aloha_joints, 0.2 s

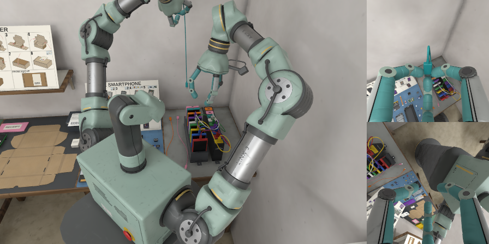R joints 144 10 -100 77 -73 133 29, 325 -1 564, -26 3 -97, -96 11 26, 44, tips 0 -30 147, 26 15 147, -26 15 147. L joints 146 36 -96 78 -139 124 -49, 545 310 699, 72 26 -64, 60 -70 38, 12, tips 0 16 133, 14 -9 133, -9 -5 130. Torso joints 421. Base. Camera -196 -358 1002, 57 49 -66, 66 -75 2
[2.547, 0.628, -1.678, 1.358, -2.419, 2.165, -0.863, 0.09, 0.000, 0.016, 0.133, 0.014, -0.009, 0.133, -0.009, -0.005, 0.130, 2.507, 0.169, -1.754, 1.348, -1.271, 2.324, 0.499, 0.31, 0.000, -0.030, 0.147, 0.026, 0.015, 0.147, -0.026, 0.015, 0.147, 0.421, 0.000, 0.000, 0.000]

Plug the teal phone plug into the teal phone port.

[2.549, 0.629, -1.678, 1.361, -2.419, 2.166, -0.863, 0.00, 0.000, 0.013, 0.131, 0.011, -0.004, 0.130, -0.009, -0.005, 0.130, 2.508, 0.170, -1.752, 1.351, -1.270, 2.322, 0.503, 0.31, 0.000, -0.029, 0.147, 0.025, 0.015, 0.147, -0.025, 0.015, 0.147, 0.421, 0.002, 0.005, 0.124]
